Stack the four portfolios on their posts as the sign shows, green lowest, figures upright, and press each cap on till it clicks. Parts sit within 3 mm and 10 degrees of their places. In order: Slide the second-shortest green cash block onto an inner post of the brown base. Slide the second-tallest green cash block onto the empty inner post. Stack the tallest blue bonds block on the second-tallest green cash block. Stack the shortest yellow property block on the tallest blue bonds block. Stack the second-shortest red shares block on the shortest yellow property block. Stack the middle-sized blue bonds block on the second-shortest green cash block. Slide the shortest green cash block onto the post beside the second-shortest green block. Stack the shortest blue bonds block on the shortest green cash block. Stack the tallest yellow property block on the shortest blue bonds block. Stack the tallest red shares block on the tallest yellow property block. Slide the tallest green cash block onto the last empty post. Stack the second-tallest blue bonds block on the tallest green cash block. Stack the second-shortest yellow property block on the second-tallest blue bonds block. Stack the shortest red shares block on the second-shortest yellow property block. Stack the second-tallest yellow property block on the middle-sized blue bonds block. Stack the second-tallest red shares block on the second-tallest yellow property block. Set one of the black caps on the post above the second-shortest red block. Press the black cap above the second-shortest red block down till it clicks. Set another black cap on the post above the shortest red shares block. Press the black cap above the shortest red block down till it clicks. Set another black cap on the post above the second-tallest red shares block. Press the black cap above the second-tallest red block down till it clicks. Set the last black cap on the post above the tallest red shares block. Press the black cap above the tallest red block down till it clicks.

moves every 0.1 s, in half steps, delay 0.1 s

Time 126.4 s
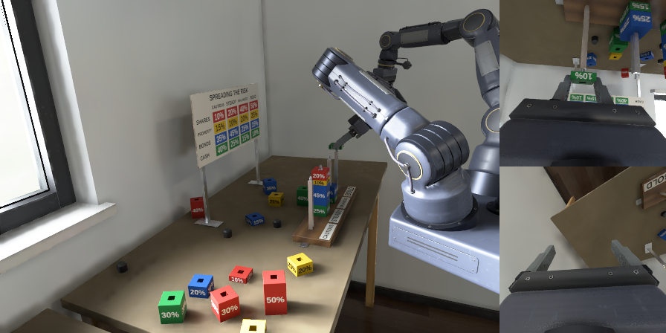C517 R631544611489599513424500435110e680483537 L573573553431564534456500410044e555505490

L499510497
L499510497
L499508497
L500508496
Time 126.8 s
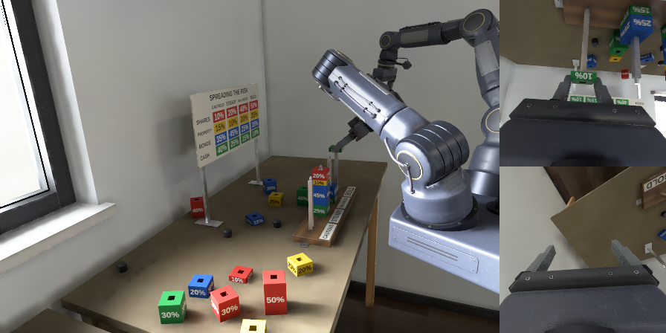C517 R631544611489599513424500435110e680483537 L573576553431564534456500410044e556506491

L500510496
hold
hold
L499498497
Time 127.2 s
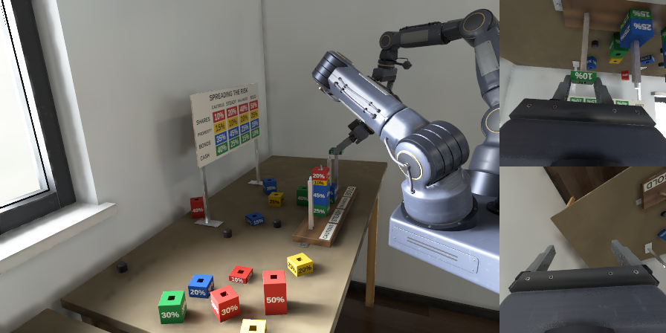C517 R631544611489599513424500435110e680483537 L573578553431564534456500410044e556507491

hold
L499502497
L499522497
L499546497
L499564497e502542525
